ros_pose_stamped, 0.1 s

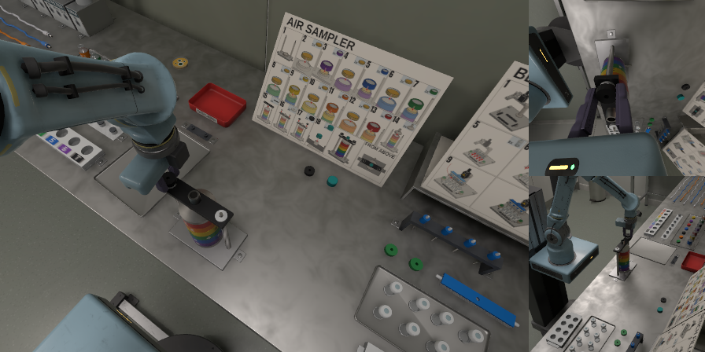R 433 158 209, 0 0 -100, 99 17 0, 27. Base. Camera 285 -125 664, 45 26 -86, 55 -83 4
pose: {position: {x: 0.4328, y: 0.1580, z: 0.2093}, orientation: {x: 0.646, y: 0.764, z: -0.001, w: 0.001}}
gripper: {position: 0.0267}
base: {forward: 0.0000, left: 0.0000, turn_left: 0.000}

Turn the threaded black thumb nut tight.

pose: {position: {x: 0.4322, y: 0.1528, z: 0.2093}, orientation: {x: 0.808, y: 0.589, z: 0.003, w: 0.003}}
gripper: {position: 0.0231}
base: {forward: 0.0000, left: -0.0001, turn_left: 0.000}
